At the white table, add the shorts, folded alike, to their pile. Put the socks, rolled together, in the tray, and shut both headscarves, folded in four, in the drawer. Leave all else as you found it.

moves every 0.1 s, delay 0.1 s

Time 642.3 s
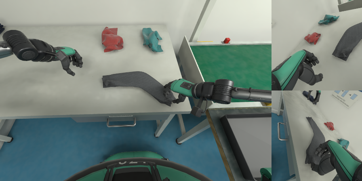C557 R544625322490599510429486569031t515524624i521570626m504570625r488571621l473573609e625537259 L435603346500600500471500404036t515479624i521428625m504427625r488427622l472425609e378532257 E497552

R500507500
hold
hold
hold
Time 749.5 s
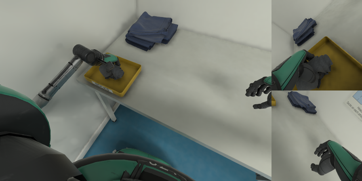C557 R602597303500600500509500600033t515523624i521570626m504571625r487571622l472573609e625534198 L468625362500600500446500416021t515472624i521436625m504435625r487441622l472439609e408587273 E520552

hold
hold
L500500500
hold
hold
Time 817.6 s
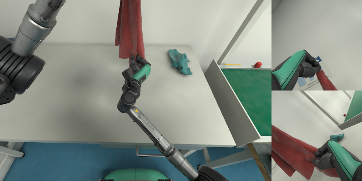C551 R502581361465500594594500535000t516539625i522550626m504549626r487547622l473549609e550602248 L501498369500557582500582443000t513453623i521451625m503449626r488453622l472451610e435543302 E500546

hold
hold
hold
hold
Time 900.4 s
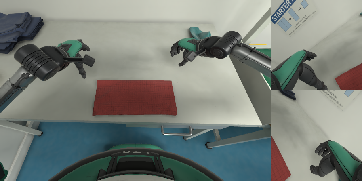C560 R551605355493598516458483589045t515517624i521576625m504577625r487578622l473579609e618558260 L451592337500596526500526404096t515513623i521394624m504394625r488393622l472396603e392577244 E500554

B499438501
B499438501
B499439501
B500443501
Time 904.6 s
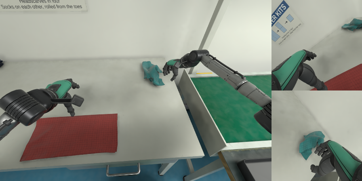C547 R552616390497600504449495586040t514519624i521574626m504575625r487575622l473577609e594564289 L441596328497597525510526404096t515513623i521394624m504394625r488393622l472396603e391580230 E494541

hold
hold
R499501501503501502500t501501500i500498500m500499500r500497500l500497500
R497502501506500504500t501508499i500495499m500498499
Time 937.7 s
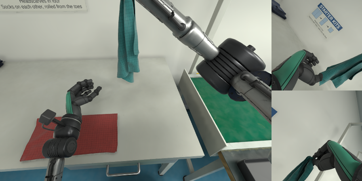C547 R500504368526562574521421558000t515538624i522551626m502548626r487547621l472549609e553540307 L463583333564500577577500436036t515479624i521427625m504428625r488427622l472425609e454601198 E494541

Le486501500
Le480501500
Le477502501
R500499500 Le476501501
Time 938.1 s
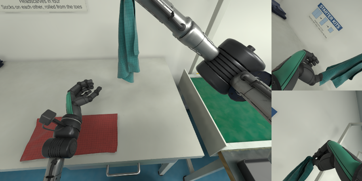C547 R500504368526562574520421558000t515538624i522551626m502548626r487547621l472549609e553541307 L463583333564500577577500436036t515479624i521427625m504428625r488427622l472425609e450602199 E494541

Le475500502
Le474499503
Le473499504
Le471498505
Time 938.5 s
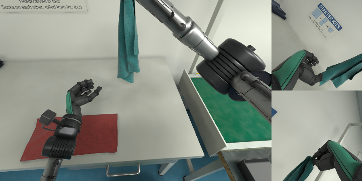C547 R500504368526562574521421558000t515538624i522551626m502548626r487547621l472549609e553540307 L463583333564501577577500436036t515479624i521427625m504428625r488427622l472425609e440602200 E494541

L499499500501499499500e468496507
L501499501t500496500i500505500m500505500r500505500l500504500e470496509
L506500505500501499500e483500511
L512500510500502500500t500496500l500504500e496504515
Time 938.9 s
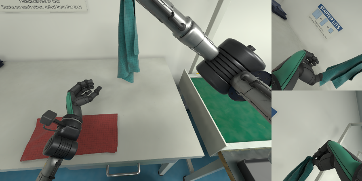C547 R500504368526562574520421558000t515538624i522551626m502548626r487547621l472549609e553540307 L463583333563500577577500437032t515477624i521430625m504430625r488430622l472427609e428601202 E494541

L518500515500502500500t500495499i500503499
L522500518500502500500t500501500i500501500
L524500520500503500500t500499500i500502500m500501500
L523501520500503500500t500492498i500505499m500503499
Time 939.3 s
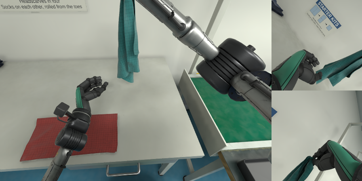C547 R500504368526562574521421558000t515538624i522551626m502548626r487547621l472549609e553540307 L471583340566500575575500434026t515474624i521433625m504433625r488432622l472430609e429603210 E494541

L523501520t500501500i500499500m500499500
L523501519500502500500t500502501m500499500e507503526
L524501519500503500500e502502528
L521501518500503501500
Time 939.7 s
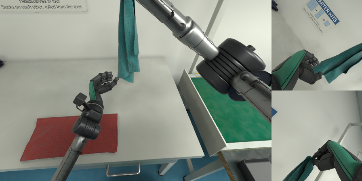C547 R500504368526562574521421558000t515538624i522551626m502548626r487547621l472549609e553541307 L480584348568499573573500432025t515473624i521433625m504433625r488432622l472430609e434605220 E494541

L517501515499502500500
L512500510
L506499504500501500500
hold
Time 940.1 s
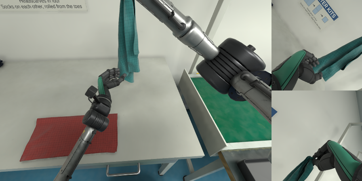C547 R500504368526562574521421558000t515538624i522551626m502548626r487547621l472549609e553540307 L486584353570500572572500430026t515474625i521433625m504433625r488432622l472430609e436606228 E494541

hold
hold
L500500500
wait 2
L502500502
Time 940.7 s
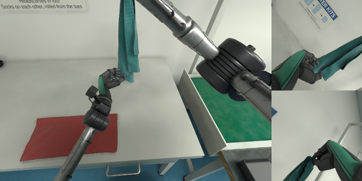C547 R500504368526562574521421558000t515538624i522551626m502548626r487547621l472549609e553540307 L486584353570500571571500430026t515474625i521433625m504433625r488432622l472430609e436606228 E494541

L504500505
L508499508
L510499509
L512500510
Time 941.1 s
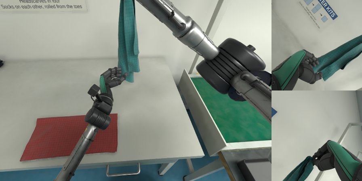C547 R500504368526562574520421558000t515538624i522551626m502548626r487547621l472549609e553540307 L488584355570500571571500430026t515474625i521433625m504433625r488432622l472430609e438606230 E494541

L511500511
L511499511
L510499511
L510499512e508498513
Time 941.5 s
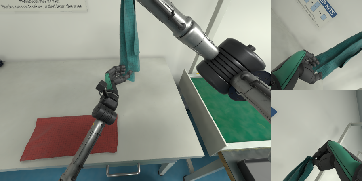C547 R500504368526562574521421558000t515538624i522551626m502548626r487547621l472549609e553540307 L492585359570500571571500430026t515474625i521433625m504433625r488432622l472430609e443606234 E494541

L510500512e507498513
L508499510
L506500506
L503500503
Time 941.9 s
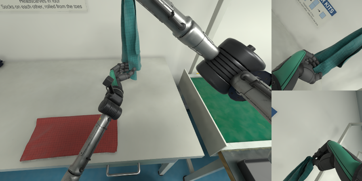C547 R500504368526562574521421558000t515538624i522551626m502548626r487547621l472549609e553540307 L496584364570500571571500430026t515474625i521433625m504433625r488432622l472430609e446605239 E494541

hold
hold
hold
hold
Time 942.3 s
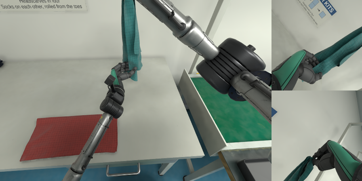C547 R500504368526562574521421558000t515538624i522551626m502548626r487547621l472549609e553540307 L497584365570500571571500430026t515474625i521433625m504433625r488432622l472430609e447605240 E494541

hold
hold
hold
hold
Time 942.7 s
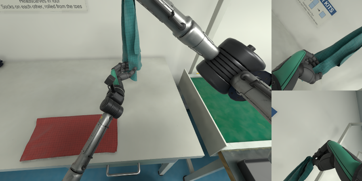C547 R500504368526562574521421558000t515538624i522551626m502548626r487547621l472549609e553540307 L497585365570500571571500430026t515474625i521433625m504433625r488432622l472430609e447605240 E494541

hold
hold
hold
hold
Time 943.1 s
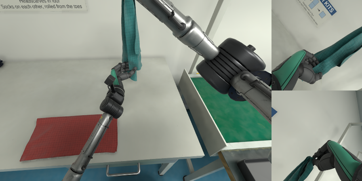C547 R500504368526562574521421558000t515538624i522551626m502548626r487547621l472549609e553540307 L497585365570500571571500430026t515474625i521433625m504433625r488432622l472430609e447605240 E494541

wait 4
L502499502500503500500
L504499504500506500500
L504499506500507500500
L503500505500507500500
L502500503500505500500
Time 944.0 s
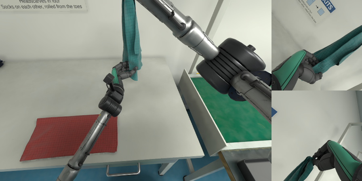C547 R500504368526562574521421558000t515538624i522551626m502548626r487547621l472549609e553540307 L498584366574500567567500426026t515474625i521433625m504433625r488432622l472430609e443604243 E494541

L501500501
hold
hold
hold
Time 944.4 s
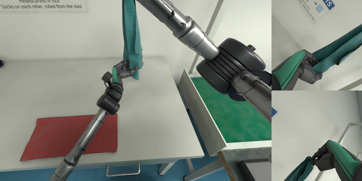C547 R500504368526562574520421558000t515538624i522551626m502548626r487547621l472549609e553540307 L499584367577500564564500423026t515474625i521433625m504433625r488432622l472430609e440603245 E494541

hold
hold
L500500500500501500500t500497500i500502500m500502500r500503500l500502500
L499500501500502500500t500494500i500504500m500504500r500506500l500505500
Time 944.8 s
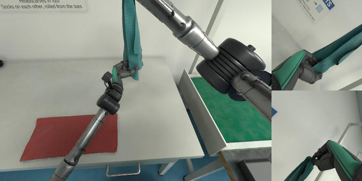C547 R500504368526562574520421558000t515538624i522551626m502548626r487547621l472549609e553540307 L499584367577500564564500423026t515474625i521433625m504433625r488432622l472430609e440603245 E494541

L499500501500502500500i500504500m500505500l500505500
L500499501500502500500t500495500i500504500m500505500r500506500l500505500
L500499501t500495500i500505500m500505500r500506500l500506500
Lt500495500m500505500r500506500l500506500
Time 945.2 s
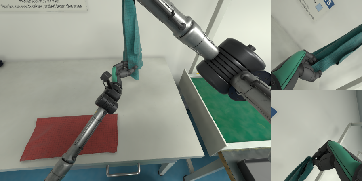C547 R500504368526562574520421558000t515538624i522551626m502548626r487547621l472549609e553540307 L499584367579500561561500421015t515468625i521437625m504439625r488439622l472436609e438602246 E494541

Lt500495500i500505500m500505500r500506500l500506500
Lt500495500i500505500m500505500r500506500l500506500
Lt500495500i500505500m500505500r500506500l500506500
Lt500495500i500505500m500505500r500506499l501506500
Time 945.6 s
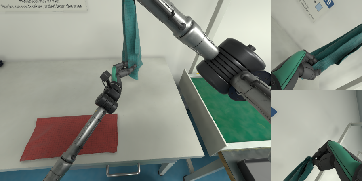C547 R500504368526562574521421558000t515538624i522551626m502548626r487547621l472549609e553540307 L499584367579500561561500421002t516462625i521444625m504445625r488447622l472444610e437602247 E494541

Lt499494500i500505500m500505500r500505499l501506500
Lt500493500i500506500m500505500
Lt500492499i500507498m500506499r500502500
Lt500490497m500504498
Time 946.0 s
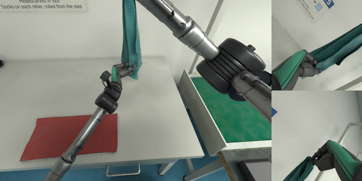C547 R500504368526562574521421558000t515538624i522551626m502548626r487547621l472549609e553540307 L499584367579500561561500421000t515461626i521446627m504448627r488453621l473450610e437602246 E494541

Lt502474491i499514495m501510496
Lt503462483i498518492m501512494
Lt504458481i498520491m501513494
hold
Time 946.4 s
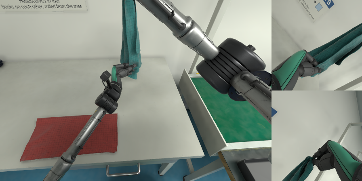C547 R500504368526562574521421558000t515538624i522551626m502548626r487547621l472549609e553540307 L499584367579500561561500421000t516459626i522449626m503452626r488453621l473451610e437602246 E494541

Lt503461481i497521490
L501500499
hold
hold
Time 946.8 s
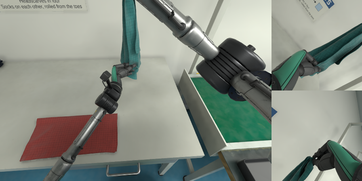C547 R500504368526562574520421558000t515538624i522551626m502548626r487547621l472549609e553540307 L499585367579500561561500421000t516457626i521448626m502453625r488453621l473451610e437602246 E494541

hold
hold
hold
R504499500499499500500 L495497498500500504500
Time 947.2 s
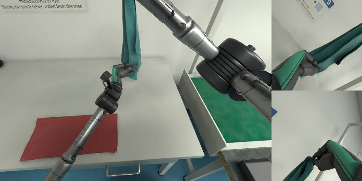C547 R500504368526562574521421558000t515538624i522551626m502548626r487547621l472549609e553540307 L499585367579500561561500421000t516457626i521448626m502453625r488453621l473451610e437602246 E494541

R508499499499498500500 L489494497499500507500
R512499499498497500500 L484492496499500510500
R513500499498497500500 L482492496499500511500e464487508
R514500499497497500500 L481490496499500513500e462484509
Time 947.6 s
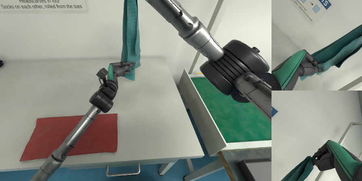C547 R503504368524563574519422560000t515538624i522551626m502548626r487547621l472549609e555541307 L494583366579508561561505421000t516457626i521448626m502453625r488453621l473451610e430600248 E494541

R514501499497497501500 L480488495499500514500e463481509
R515502499497496501500 L480487495499500514500e464480508
R516503499498496500500 L479485495499500515500
R516504498497496500500 L478483495499500516500
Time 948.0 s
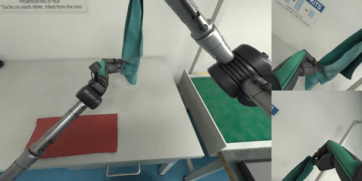C547 R508505368520566572516425564000t515538624i522551626m502548626r487547621l472549609e561543307 L486579364575524561559516421000t516457626i521448626m502453625r488453621l473451610e415594251 E494541

R515505498497496500500 L478481494499500517500
R515505498497495501500 L478480494499499517500
R515507498497495501500 L478479494499499518500
R516508498496495501500 L478479494498500518500e473468507
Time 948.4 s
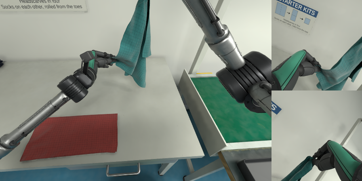C547 R514507367515569571512427568000t515538624i522551626m502548626r487547621l472549609e567547306 L477572362567541562555528421000t515456625i521448626m502453625r488453621l473451610e403584254 E494541

R515509498496495500500 L478478494498500519500e475467506
R514509498496495500500 L479477495498500519500e479469506
R513510497496495500500 L481476494499500519500e483471505
R512511497496495500500 L482475494499500519500
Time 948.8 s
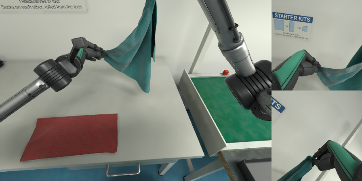C547 R520511366510573568508431572000t515538624i522551626m502548626r487547621l472549609e574551303 L468564360554558560546539421000t515456625i522447626m502453625r488453621l473451610e393571256 E494541

R511511497497495501500 L482473495499499518500
R510512498497495501500 L484473495498499518500
R510513498496495501500e516508492 L485474495498499518500
R508514498496495500500 L487474495499500518500
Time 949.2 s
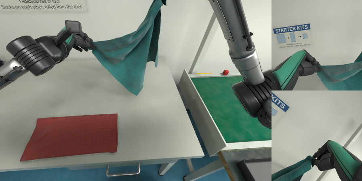C547 R524516365504576565503435576000t515538624i522551626m502548626r487547621l472549609e579555301 L460554358537571560536548420000t515455625i522447626m502453625r488453621l473451610e388561259 E494541

R507514497497495500500 L487474495499500517500
R505514497497495500500 L489474496499500517500
R505513497497496501500 L490475496499499516500
R503513497497496501500 L492477497499499515500
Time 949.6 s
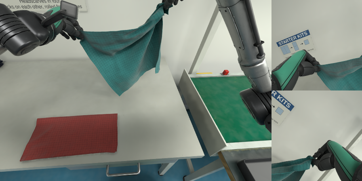C547 R526522364500579562498438579000t515538624i522551626m502548626r487547621l472549609e585559297 L454544356519579559524554419000t515455625i522447626m502453625r488453621l473451610e387554261 E494541

R502513497497496500500 L493477497499500514500
R502512498497497500500 L495478497499500513500e501483508
R501511498498497500500 L496480497499500512500
R500510498498497500500 L497483497499499511500
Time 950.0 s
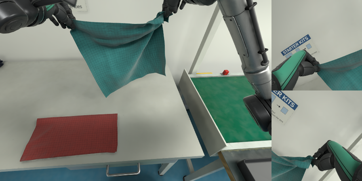C547 R527527363496581559494441581000t515538624i522551626m502548626r487547621l472549609e588562294 L451535355504582558514557419000t515454625i522447626m502453625r488453621l473451610e387548265 E494541

R500509498498497500500 L497486498499499509500
R500505499 L498490499500500506500
hold
hold
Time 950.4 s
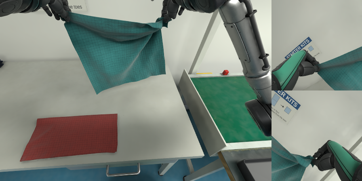C547 R527530362494582557492443582000t515538624i522551626m502548626r487547621l472549609e589564292 L450530354494582557508557418000t515454625i522447627m502453625r488453621l473451610e389544268 E494541

hold
hold
hold
hold
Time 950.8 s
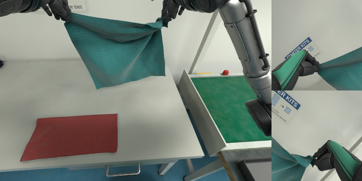C547 R527530362495582557492443582000t515538624i522551626m502548626r487547621l472549609e589564292 L450530354494582557507557418000t515454625i522447627m502453625r488453621l473451610e389544268 E494541

hold
hold
hold
hold
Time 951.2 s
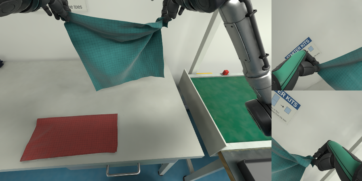C547 R527530362495582557492443582000t515538624i522551626m502548626r487547621l472549609e589564292 L450530354494582557508557418000t515454625i522447627m502453625r488453621l473451610e389544268 E494541

hold
hold
hold
hold
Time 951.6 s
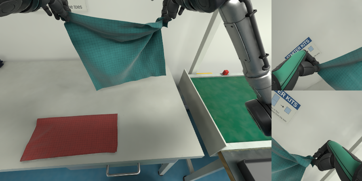C547 R527530362495582557492443582000t515538624i522551626m502548626r487547621l472549609e589564292 L450530354494582557508557418000t515454625i522447627m502453625r488453621l473451610e389544268 E494541

hold
hold
hold
hold
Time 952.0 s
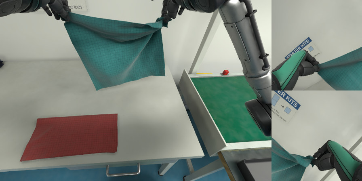C547 R527530362495582557492443582000t515538624i522551626m502548626r487547621l472549609e589564292 L450530354494582557508557418000t515454625i522447627m502453625r488453621l473451610e389544268 E494541

hold
hold
hold
R499504500500500504500 L501496500501499500500
R499509500499500507500 L501493501501498500500
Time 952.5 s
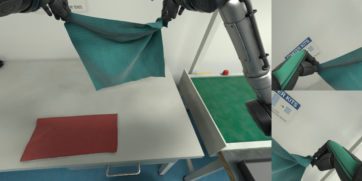C547 R527530362495582557492443582000t515538624i522551626m502548626r487547621l472549609e589564292 L450530354494582557508557418000t515454625i522447627m502453625r488453621l473451610e389544268 E494541

R499514499499500510500 L502490502502497500500
R499514499499500511500 L502489502502497501500
R498516499498500512500 L502488502502496501500
R496517500498500513500 L503488502502496501500
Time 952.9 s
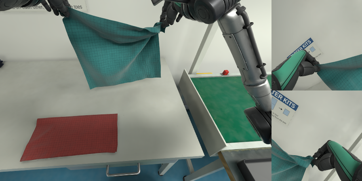C547 R526535362485581556499443582000t515538624i522551626m502548626r487547621l472549609e590569289 L450527355492581559510559420000t515454625i522447627m502453625r488453621l473451610e390543270 E494541

R495518500498499514500 L504487503503496501500
R495519500498499515500 L505487503503496501500
R494520499498500516500 L506486504503496501500
R493520499498500517500 L507486504503495501500
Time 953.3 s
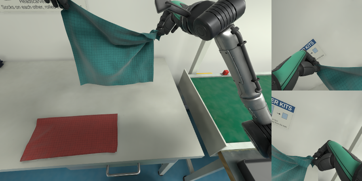C547 R524542362469579553508446584000t515538624i522551626m502548626r487547621l472549609e590577283 L451522356488578561514562423000t515454625i522447627m502453625r488453621l473451610e394541274 E494541

R492521499498500517500 L508486504504495501500
R492521499498500518500e496520479 L508486503504495501500
R490521499498500518500 L510486503503495501500
R489520499498499519500 L510486504503495501500
